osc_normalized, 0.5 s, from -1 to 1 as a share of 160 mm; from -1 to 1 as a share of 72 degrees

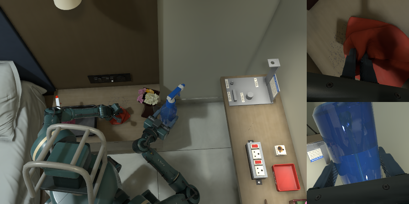R 497 -19 844, 98 7 -20, -7 100 0, 70. L 470 350 377, 51 -3 -86, -84 22 -50, 9. Base. Camera 57 -359 2110, 31 31 -90, 65 -76 -3

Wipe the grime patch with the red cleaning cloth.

[0.000, 0.000, 0.000, 0.000, 0.000, 0.000, -0.15, -0.012, 0.006, 0.002, 0.000, 0.000, 0.000, 0.91, 0.000, 0.000, 0.000]
